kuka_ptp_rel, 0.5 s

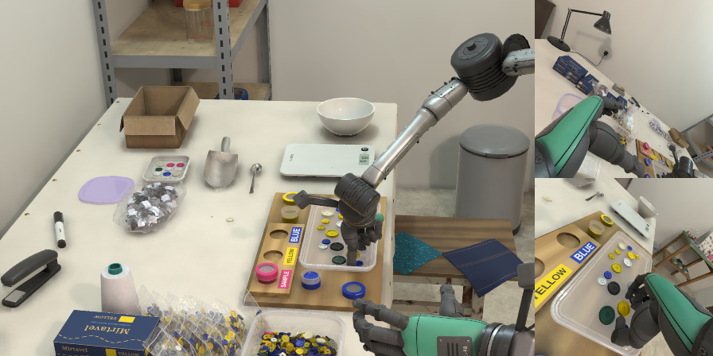R joints 68 52 -99 83 -128 88 -36, 446 -397 12, 0 1 -100, -19 -98 -1, 20, tips 17 22 107, 17 71 107, 6 44 74, -10 40 66, -21 39 59. L joints -13 15 7 129 67 -47 40, 436 117 274, 22 -96 -18, -97 -23 3, 96, tips 15 12 123, 21 -106 124, 4 -106 125, -13 -107 122, -28 -104 102. Torso joints 303. Camera 596 999 912, 1 -89 -46, -100 1 -4

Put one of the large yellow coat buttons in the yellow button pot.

R: PTP_REL {A1 0.06, A2 0.05, A3 0.02, A4 0.04, A5 0.01, A6 0.05, A7 -0.04}
R: GRIP(13.1)
R: SET_thumb({thumb_x 0.0, thumb_y 5.1, thumb_z 0.0})
R: SET_index({index_x -0.1, index_y -5.3, index_z 0.3})
